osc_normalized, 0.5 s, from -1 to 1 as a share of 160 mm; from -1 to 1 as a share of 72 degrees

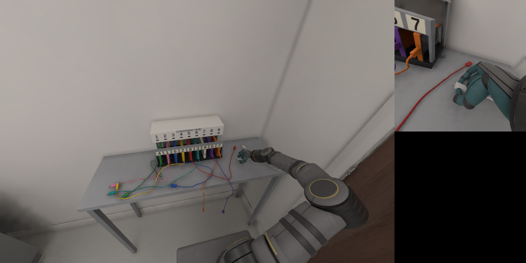R 513 -221 884, 14 46 -88, 96 -29 0, 2, tips 11 28 91, 15 48 93, 6 37 53. Base. Camera 25 140 1503, 79 -17 -59, -21 -98 0

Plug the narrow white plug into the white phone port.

[0.020, 0.019, -0.124, 0.001, 0.000, -0.006, 1.00, 0.006, -0.001, 0.001, 0.000, 0.000, 0.000, 0.000, 0.000, 0.014, 0.000, 0.000, 0.000]
